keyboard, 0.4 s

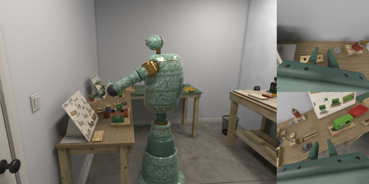R -68 416 2058, -75 65 12, 16 0 99, 29. L -426 454 1628, -80 57 16, 19 0 98, 30. Base. Camera 619, 0 24 97, 100 1 0

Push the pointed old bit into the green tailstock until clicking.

L> f21 s1 B 3 -3 0.0
